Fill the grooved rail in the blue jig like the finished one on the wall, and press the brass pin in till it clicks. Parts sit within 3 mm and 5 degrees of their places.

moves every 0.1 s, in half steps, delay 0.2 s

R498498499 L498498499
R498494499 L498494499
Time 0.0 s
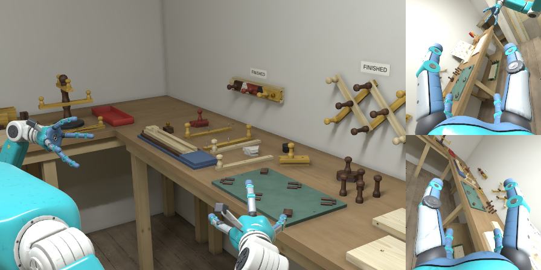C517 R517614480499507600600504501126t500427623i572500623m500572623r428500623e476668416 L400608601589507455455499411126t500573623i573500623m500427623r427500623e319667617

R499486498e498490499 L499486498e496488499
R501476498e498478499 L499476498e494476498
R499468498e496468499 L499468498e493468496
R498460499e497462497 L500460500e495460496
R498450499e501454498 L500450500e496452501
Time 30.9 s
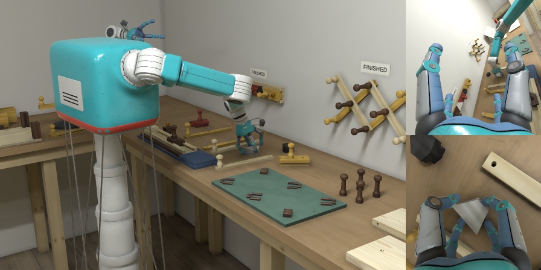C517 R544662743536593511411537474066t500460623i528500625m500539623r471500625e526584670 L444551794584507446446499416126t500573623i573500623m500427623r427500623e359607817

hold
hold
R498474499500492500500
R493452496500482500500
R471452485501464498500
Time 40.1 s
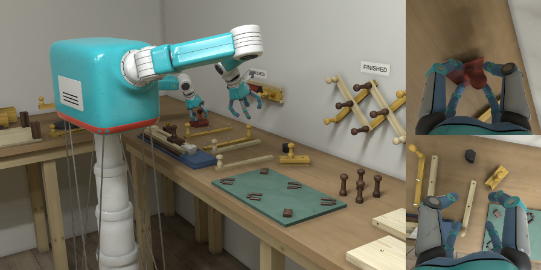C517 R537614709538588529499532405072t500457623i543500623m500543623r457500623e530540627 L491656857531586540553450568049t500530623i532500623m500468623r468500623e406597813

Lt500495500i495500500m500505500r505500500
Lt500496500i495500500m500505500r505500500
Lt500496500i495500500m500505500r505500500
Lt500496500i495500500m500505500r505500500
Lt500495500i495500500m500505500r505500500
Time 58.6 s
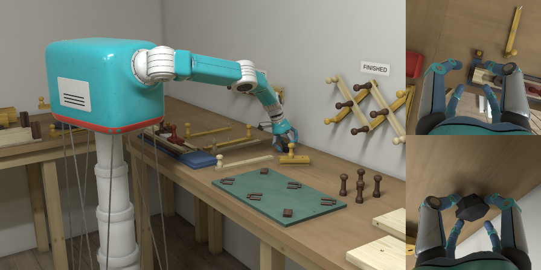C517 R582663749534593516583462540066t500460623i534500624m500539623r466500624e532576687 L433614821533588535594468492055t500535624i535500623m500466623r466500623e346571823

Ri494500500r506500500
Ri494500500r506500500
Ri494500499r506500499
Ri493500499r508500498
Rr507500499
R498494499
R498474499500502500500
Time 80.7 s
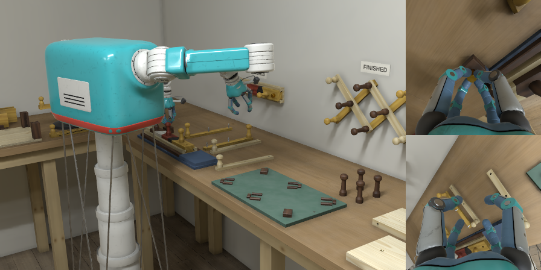C517 R534614727532588535425546453055t500466623i535500623m500535623r466500623e541554642 L451657832500600500550500413010t500510623i514500623m500487624r490500622e382585819

L517422493500506500500
L538412484500512500500t500468473i457500455m501545451r539500460
L564416469500518500500t500466468i455500447m501546443r541500452
L579430453500520500500
L578446427500522500500t501470475i458499458m501544454r537499463
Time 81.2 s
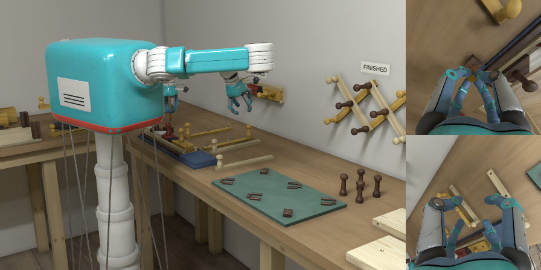C517 R534614727532588535425546453055t500466623i535500623m500535623r466500623e541554642 L459638829500600500542500409010t500510622i514500623m500487624r490500622e387576820

L566462407500524500500t501470476i458499459m501544455r537499464
L553476393500526500500i458499459m501544455r537499464
L545484386500528500500
L540490382500528500500t501470476i458499459m501544455r537499464
L536494381500528500500t501470476i458499459m501544455r537499464
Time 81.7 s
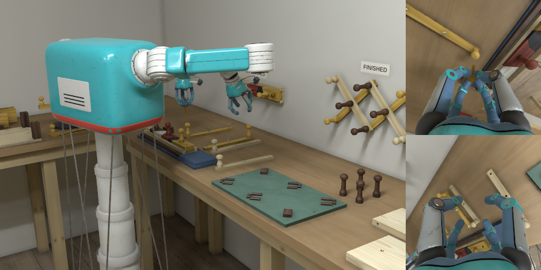C517 R534614727532588534425546453055t500466623i535500623m500535623r466500623e541554642 L477629804500600500520500402010t500510622i514500623m500487624r490500622e404572812

L530498380500528500500t501470476i458499459m501544455r537499464e548512458
L526500380500528500500t501470476i458499459m501544455r537499464
L518504378500526500500t501470476i458499458m501544454r537499464
L510508378501526498500t501470476i458499458m501544454r537499464
L494514381499524498500t501470476i458499458m502544454r537499464
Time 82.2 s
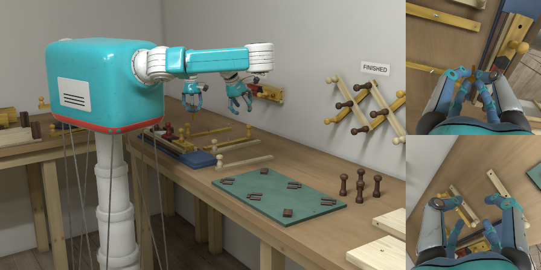C517 R534614727532588535425546453055t500466623i535500623m500535623r466500623e541554642 L485629771500600500494500400010t500510622i514500623m500487624r490500622e418574801

L475522388498522499500t501470476i458499458m502544454r537499464
L464532406500516500500t501470476i458499458m502544454r537499464
L462540426500512500500t501470476i458499458m502544454r537499464
L473538452500508500500t501470476i458499458m502544454r537499464
L485530479499504502500t501470476i458499458m502544453r537499464
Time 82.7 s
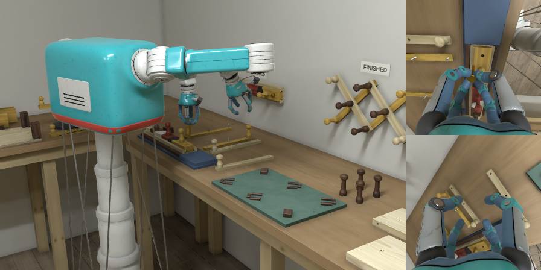C517 R534614727532588535425546453055t500466623i535500623m500535623r466500623e541554642 L479637744500600500476500403010t500510622i514500623m500487624r490500622e424579792

L492518491t501470476i458499458m502544453r537499464
L497506497t501471476i458499457m502544453r537499464
Lt501471476i458499457m502544453r537499464
L500498500t501471476i458499457m502544453r537498464
Lt501471477i458499458m502544453r537498465
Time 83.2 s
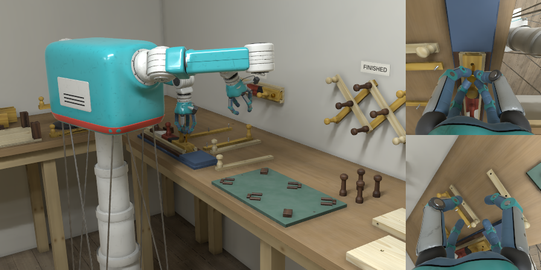C517 R534614727532588535425546453055t500466623i535500623m500535623r466500623e541554642 L477642741500600500474500403010t500510622i514500623m500487624r490500622e424582791

Lt501471477i458499458m502544453r537498465
L498498499501500498500t501471477i458499457m502544453r536498465
L500504500502500499500t501471477i458499457m502544453r536498465
L499510502504500499500t501471477i458499457m502544453r536498465
L499510502t501471477i458499457m502544452r536498465
L500510500t501471477i458499457m502544452r536498465
L498510499t501471477i458499457m502544452r536498465
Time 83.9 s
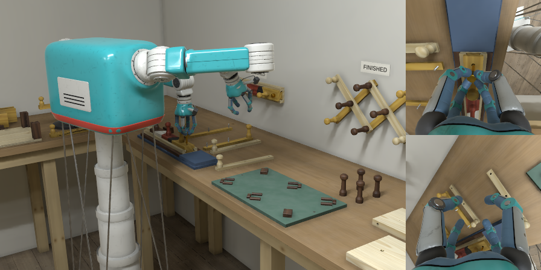C517 R534614727532588535425546453055t500466623i535500623m500535623r466500623e541554642 L477644741500600502474502403010t500510622i514500623m500487624r490500622e424582790

L498510499t501471477i458499457m502544452r536498466e497514497
Lt501471477i458498457m502544452r536498466
Lt501471478i458498457m502544452r536498466
Lt501471477i458498456m502544451r536498465
Lt501471477i458498456m502544451r536498465
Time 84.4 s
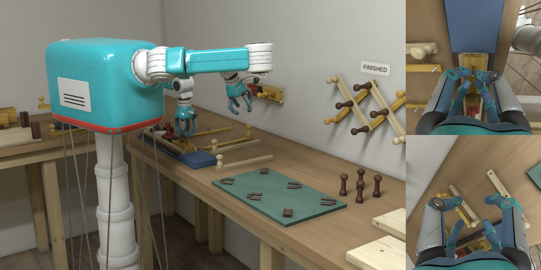C517 R534614727532588535425546453055t500466623i535500623m500535623r466500623e541554642 L477646741500600502474502403010t500510623i514500623m500487624r490500622e423584790

L499498498t501471477i457498456m502544451r536498466
L499508498t501471477i457498456m502544451r536498466
L499516498t501471477i457498456m502544451r536498466
L501522498t501471477i457498456m502544451r536498466
L501524498t501471477i457498455m502544451r536498466
L498528499t501468473i455499448m502546443r539498459
R500498500 L498536501t501465468i454499441m501546436r541499452
